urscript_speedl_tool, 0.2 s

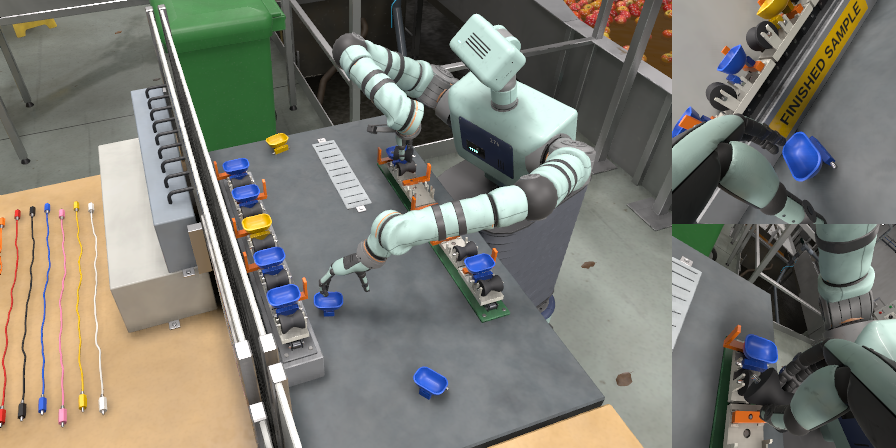R 157 906 1245, 0 100 0, 28 0 96, 20, tips 13 23 104, 17 55 105, 4 57 105. L 3 980 851, 1 100 0, 100 -1 4, 77, tips 12 6 105, 17 -84 105, 3 -84 105. Base. Camera 1904, -1 68 73, 100 2 0

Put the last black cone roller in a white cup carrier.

speedl(in_tool([-0.125, -0.080, -0.035, -0.01, 0.00, -1.16]), a=5) # right
rq_move(238) # right
set_thumb([0.000, 0.000, 0.000]) # right
set_index([0.000, 0.000, 0.000]) # right
set_middle([0.000, 0.000, 0.000]) # right
speedl(in_tool([0.000, 0.000, 0.000, 0.00, 0.00, 0.00]), a=5) # left
rq_move(11) # left
set_thumb([0.000, 0.000, 0.000]) # left
set_index([0.000, 0.000, 0.000]) # left
set_middle([0.000, 0.000, 0.000]) # left
set_base([0.000, 0.000, 0.00])
